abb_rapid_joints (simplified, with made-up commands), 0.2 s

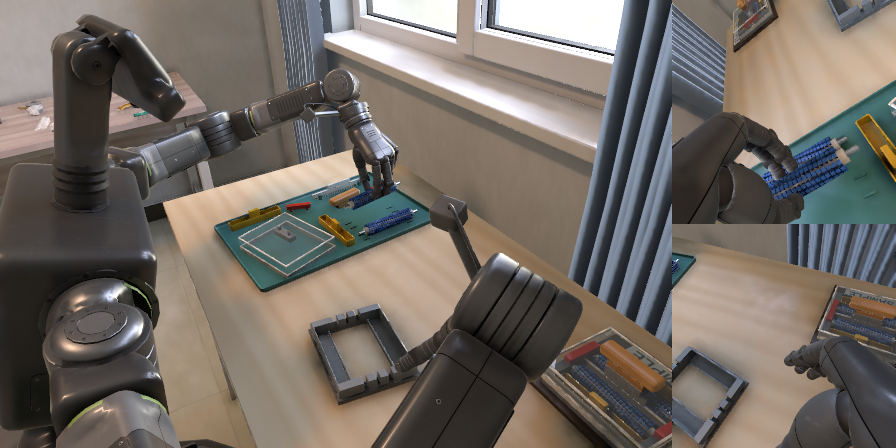R joints 101 87 -60 108 -62 80 -148, 445 -330 165, -32 54 -78, 95 15 -28, 96, tips 15 -12 123, 21 106 124, 4 106 125, -13 107 122, -28 104 102. L joints 99 42 -63 76 105 -82 -47, 623 191 79, 1 0 -100, -18 98 0, 19, tips 15 -30 124, 23 -64 125, 7 -64 125, -10 -41 57, -21 -41 52. Torso joints 91. Base. Camera 199 -673 600, 30 79 -53, 91 -41 -9
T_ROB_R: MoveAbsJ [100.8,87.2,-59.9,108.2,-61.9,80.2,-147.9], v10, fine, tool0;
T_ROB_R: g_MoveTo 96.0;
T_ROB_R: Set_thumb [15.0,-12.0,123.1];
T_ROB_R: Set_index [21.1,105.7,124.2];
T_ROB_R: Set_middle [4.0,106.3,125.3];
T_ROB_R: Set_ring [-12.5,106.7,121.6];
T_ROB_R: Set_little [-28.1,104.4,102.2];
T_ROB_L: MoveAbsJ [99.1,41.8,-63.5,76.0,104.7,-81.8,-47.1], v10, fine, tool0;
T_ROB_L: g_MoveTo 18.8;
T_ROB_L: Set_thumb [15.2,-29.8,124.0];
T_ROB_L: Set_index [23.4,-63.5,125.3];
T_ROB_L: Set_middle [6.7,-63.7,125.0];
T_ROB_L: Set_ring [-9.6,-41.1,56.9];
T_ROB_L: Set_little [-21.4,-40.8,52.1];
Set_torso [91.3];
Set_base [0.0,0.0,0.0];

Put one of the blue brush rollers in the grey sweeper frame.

T_ROB_R: MoveAbsJ [100.9,87.2,-59.8,108.1,-61.8,80.3,-147.8], v10, fine, tool0;
T_ROB_L: MoveAbsJ [101.9,43.7,-65.6,88.9,100.9,-76.1,-27.6], v300, fine, tool0;
T_ROB_L: g_MoveTo 4.0;
T_ROB_L: Set_thumb [16.2,-43.9,120.2];
T_ROB_L: Set_index [22.5,-57.3,123.7];
T_ROB_L: Set_middle [6.3,-57.9,122.8];
T_ROB_L: Set_ring [-10.1,-41.7,56.3];
T_ROB_L: Set_little [-21.3,-41.3,51.6];
Set_base [0.0,-0.1,0.0];
